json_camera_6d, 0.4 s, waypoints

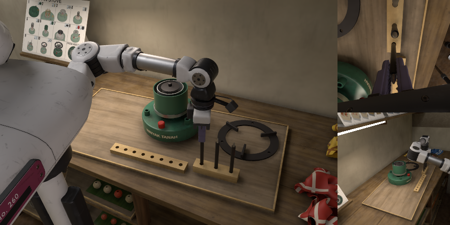R 104 74 926, 5 80 60, -14 60 -79, 11. Base. Camera 779, -5 -80 -60
{"arm": {"position": [0.104, 0.074, 0.926], "rotation": [0.988, 0.048, -0.144, -0.144, 0.598, -0.788], "gripper": 0.011}, "base": [0.000, 0.000, 0.000]}

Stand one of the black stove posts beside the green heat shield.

{"arm": {"position": [0.142, -0.047, 1.009], "rotation": [0.989, 0.049, -0.143, -0.143, 0.597, -0.789], "gripper": 0.000}, "base": [0.000, 0.000, 0.000]}
